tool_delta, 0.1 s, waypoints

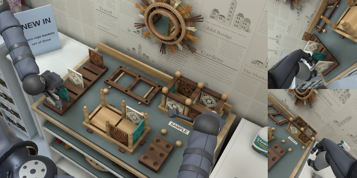R 237 914 585, 0 100 1, 46 -1 89, 9, tips 15 30 124, 15 64 125, 6 44 74, -10 40 66, -21 39 59. L -319 1008 840, -34 91 23, -56 0 -83, 21, tips 15 -29 125, 23 -65 125, 6 -64 126, -10 -41 66, -21 -39 60. Base. Camera 1931, 1 76 65, 100 -1 0

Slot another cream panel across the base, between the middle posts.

R500500499500500500501t499501500i500499500m500500500r500500500l500500500 L504500509499502499479t500489500i500509500m500510500r500500500l499500499 B500500500
